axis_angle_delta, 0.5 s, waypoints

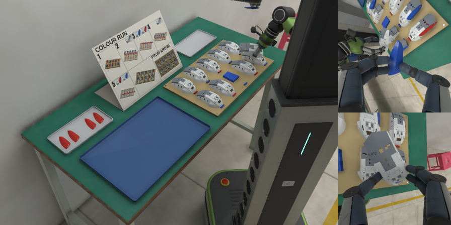R 463 -1 109, 54 7 -84, 71 -57 41, 50, tips 0 -35 145, 12 32 146, -12 32 147. L 647 -4 225, -62 9 -78, 78 1 -62, 17, tips 0 18 129, 12 -17 131, -12 -17 130. Base. Camera -892 500 1050, 71 -4 -70, -5 -100 0

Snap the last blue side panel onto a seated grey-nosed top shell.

right position: -9.8 9.6 -2.7; rotation: 0.07 0.63 -0.77 35.5; gripper: 3.5; thumb: 0.0 1.5 -0.3; index: 0.0 -1.1 -0.2; middle: 0.0 -1.1 -0.2
left position: 0.1 0.0 0.0; rotation: -0.11 -0.98 0.18 0.2; gripper: 1.5; thumb: 0.0 -0.1 -0.1; index: 0.0 0.1 0.0; middle: 0.0 0.1 0.0
base: 0.0 0.0 0.0
